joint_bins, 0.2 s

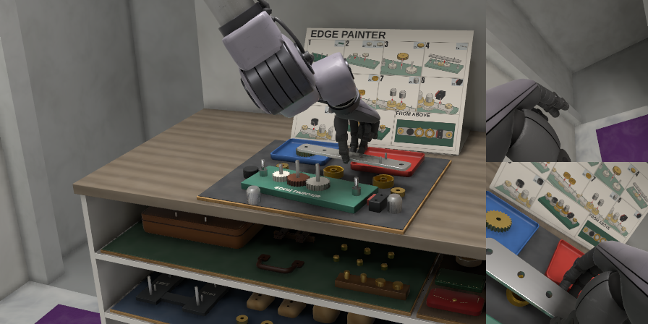R joints -12 31 87 8 -44 39, 404 -515 74, 0 1 -100, 88 -48 0, 32, tips 15 23 124, 23 70 125, 5 70 125, -12 43 56, -28 39 51. L joints 22 23 85 23 -70 -2, 593 425 230, 0 0 -100, -100 0 0, 96, tips 15 12 123, 26 -105 124, 5 -106 125, -16 -106 122, -40 -102 103. Torso joints 623. Base. Camera -985 -478 599, 92 13 -36, 11 -99 -7

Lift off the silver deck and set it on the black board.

138 124 106 130 140 119 46 128 128 128 128 128 128 128 128 128 128 128 128 128 128 128 128 128 128 128 128 128 255 128 128 128 128 128 128 128 128 128 128 128 128 128 128 128 128 128 128 128
